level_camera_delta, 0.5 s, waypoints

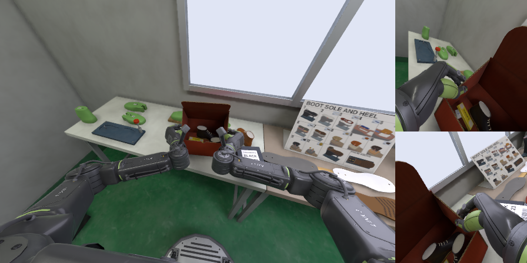R 147 448 450, -18 42 89, 97 -9 24, 0, tips 15 35 125, 25 51 126, 6 50 125, -10 43 56, -22 42 51. L -78 451 477, 38 42 83, 89 9 -45, 0, tips 17 -39 125, 27 -55 127, 6 -51 124, -10 -43 56, -22 -42 51. Base. Camera 609, 0 70 71, 100 0 0

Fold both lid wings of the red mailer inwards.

R499503500498499499530t500484499i499522500m500519500r500499504l501498503 L502503500497501501500t499484494i494516493m500501500r500500500l501501501 B500500500
